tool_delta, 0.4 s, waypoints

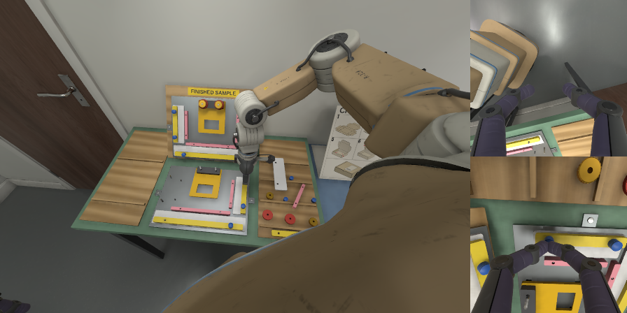R 39 586 352, 0 100 0, -9 0 -100, 0, tips 0 -7 144, 0 4 143. L -407 484 -26, 0 100 -1, -94 0 35, 37, tips 0 27 146, 0 -27 146. Base. Head -36 52. Camera 634, 0 79 61, 100 0 0

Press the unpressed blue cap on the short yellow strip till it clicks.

R500501512500500500500t500507497i500491497 L501500500500500500501t500500500i500500500 B500500501
